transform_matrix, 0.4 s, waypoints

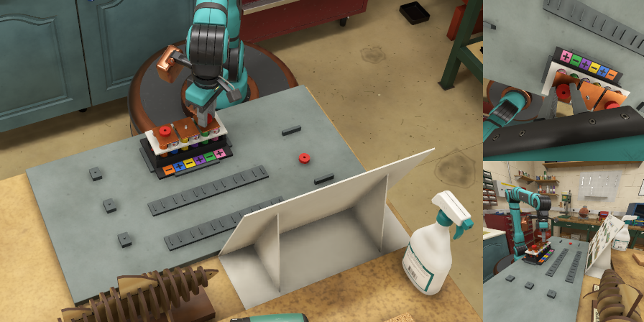R 595 -180 109, 0 0 -100, 70 -72 0, 24. Base. Camera 1774 -478 1411, -61 20 -77, 26 96 5
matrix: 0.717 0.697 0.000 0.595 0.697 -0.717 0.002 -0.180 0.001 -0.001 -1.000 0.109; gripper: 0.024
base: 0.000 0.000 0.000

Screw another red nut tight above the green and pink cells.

matrix: 0.991 -0.130 0.000 0.595 -0.130 -0.991 0.001 -0.180 0.000 -0.001 -1.000 0.110; gripper: 0.000
base: 0.000 0.001 0.000
